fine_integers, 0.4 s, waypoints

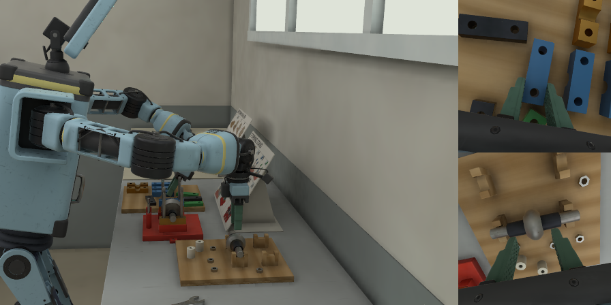R 509 -326 121, 0 -1 -100, -14 -99 1, 47. L 428 292 36, -49 7 -87, 13 99 0, 28. Base. Camera 70 -1742 648, 27 94 -22, 96 -27 3
50861,-32641,12122,31210,-2163,-53,4681,42794,29223,3650,-1752,-26250,-459,2783,0,0,0

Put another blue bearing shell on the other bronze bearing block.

50830,-32621,12155,31211,-2162,-46,4681,42728,27203,12551,-1757,-26276,-445,1584,0,10,0
